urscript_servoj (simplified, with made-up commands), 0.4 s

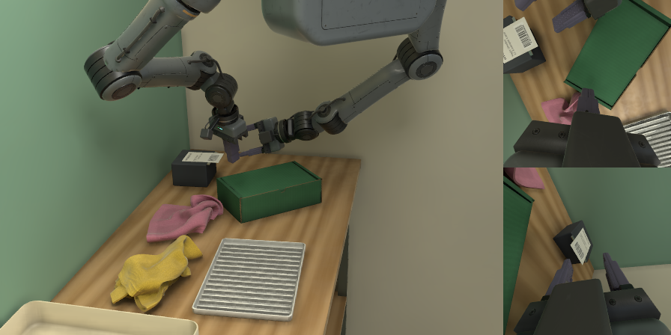R joints 25 26 -77 70 15 6 -38, 521 -8 138, 66 68 -32, 34 10 93, 59. L joints 39 35 -75 103 -58 -44 61, 382 83 160, 19 -20 -96, -94 -32 -12, 0. Torso joints 713. Base. Camera -1026 727 778, 83 -41 -39, -46 -89 -3
right: servoj([0.4385, 0.4499, -1.3405, 1.2274, 0.2637, 0.1119, -0.6692])
right: rq_move(95)
left: servoj([0.6774, 0.6177, -1.3159, 1.7965, -1.0097, -0.7695, 1.0645])
left: rq_move(255)
set_torso([0.713])
set_base([0.000, 0.000, 0.0000])

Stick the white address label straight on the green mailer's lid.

right: servoj([0.5907, 0.4297, -1.4199, 1.1027, 0.1236, 0.1956, -0.7655])
left: servoj([0.6770, 0.6167, -1.3160, 1.7944, -1.0111, -0.7681, 1.0654])
